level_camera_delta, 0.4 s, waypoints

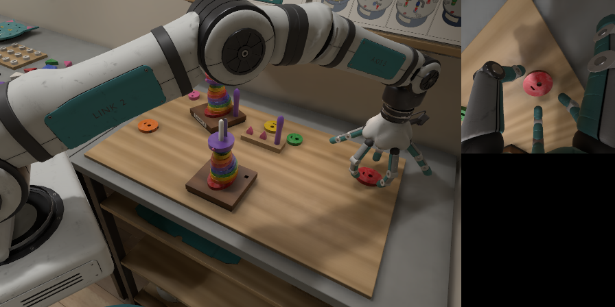R 359 521 572, 0 100 0, -51 0 -86, 80, tips 0 -48 146, 113 -37 129, 28 39 147, -28 39 147, -112 -36 130. Base. Camera 570, 2 65 76, 100 -3 0

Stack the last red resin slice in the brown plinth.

R499510500500502500495t500503500i500500500m498497500r502496500l499500499 B500500500
